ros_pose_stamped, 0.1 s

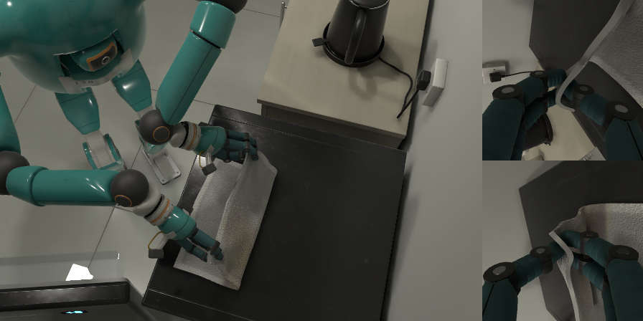R 744 40 963, 66 41 -64, -51 -38 -77, 0, tips 0 -6 142, 12 6 145, -12 4 144. L 574 217 970, 36 74 -58, -21 -54 -82, 0, tips 0 7 146, 12 -5 147, -12 -5 147. Camera 1015 -43 1984, -39 21 -90, 48 88 0
right_pose: {position: {x: 0.7442, y: 0.0402, z: 0.9630}, orientation: {x: -0.801, y: 0.420, z: -0.216, w: 0.368}}
right_gripper: {position: 0.0000}
right_thumb: {thumb_x: 0.0000, thumb_y: -0.0060, thumb_z: 0.1422}
right_index: {index_x: 0.0115, index_y: 0.0058, index_z: 0.1448}
right_middle: {middle_x: -0.0115, middle_y: 0.0044, middle_z: 0.1444}
left_pose: {position: {x: 0.5739, y: 0.2170, z: 0.9697}, orientation: {x: -0.869, y: 0.178, z: -0.115, w: 0.446}}
left_gripper: {position: 0.0000}
left_thumb: {thumb_x: 0.0000, thumb_y: 0.0072, thumb_z: 0.1459}
left_index: {index_x: 0.0115, index_y: -0.0045, index_z: 0.1471}
left_middle: {middle_x: -0.0115, middle_y: -0.0050, middle_z: 0.1470}

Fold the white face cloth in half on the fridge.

right_pose: {position: {x: 0.7327, y: 0.0295, z: 0.9480}, orientation: {x: -0.799, y: 0.420, z: -0.216, w: 0.372}}
right_thumb: {thumb_x: 0.0000, thumb_y: 0.0160, thumb_z: 0.1289}
right_index: {index_x: 0.0115, index_y: -0.0134, index_z: 0.1340}
right_middle: {middle_x: -0.0115, middle_y: -0.0137, middle_z: 0.1346}
left_pose: {position: {x: 0.5622, y: 0.2063, z: 0.9556}, orientation: {x: -0.872, y: 0.176, z: -0.108, w: 0.444}}
left_thumb: {thumb_x: 0.0000, thumb_y: -0.0253, thumb_z: 0.1243}
left_index: {index_x: 0.0115, index_y: 0.0207, index_z: 0.1315}
left_middle: {middle_x: -0.0115, middle_y: 0.0212, middle_z: 0.1315}
